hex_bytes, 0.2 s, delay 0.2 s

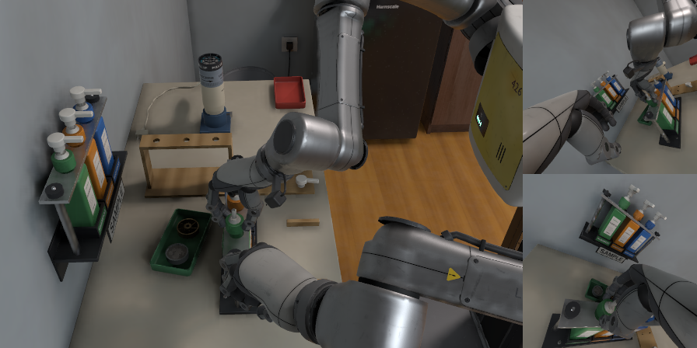R -57 667 637, -3 100 2, -90 -4 43, 24, tips 15 30 134, 26 70 135, 6 71 135, -11 47 60. L -20 575 413, -30 91 29, 65 42 -63, 30, tips 15 -28 134, 26 -73 135, 7 -74 135, -11 -43 71. Base. Camera 1638, -1 66 75, 100 2 0

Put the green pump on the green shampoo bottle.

7F78038057F87FA84AE917F47F68068008008008008008008008008008007F9805800800800B5B800800800800800800800800800800800800800800800
